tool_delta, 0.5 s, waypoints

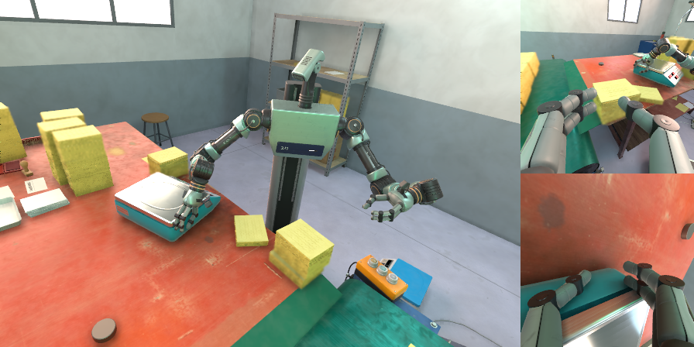R -232 743 837, -25 86 -45, -33 -51 -79, 46, tips 0 -32 145, 12 30 147, -12 32 147. L 428 551 762, -93 25 -28, -29 0 96, 30, tips 0 24 146, 12 -23 147, -12 -23 147. Camera 1591, 4 50 87, 100 -9 0

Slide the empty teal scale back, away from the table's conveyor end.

R437502506501492513502t500498501i500500500m500498500 L501502501500500500501t500500500i500500500m500500500
